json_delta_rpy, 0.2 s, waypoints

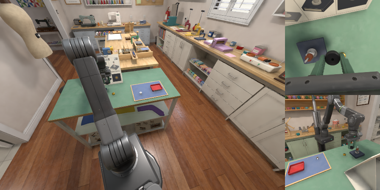R 682 -80 122, 0 1 -100, -34 -94 -1, 37. Base. Camera -96 -39 675, 61 -33 -72, -47 -88 0

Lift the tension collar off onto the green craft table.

{"arm": {"position": {"x": -4.5, "y": -29.2, "z": -38.7}, "rotation": {"roll": -0.4, "pitch": 0.3, "yaw": -2.0}, "grip": 0.30}, "base": {"forward": -0.2, "left": 0.2, "turn_left": 0.0}}
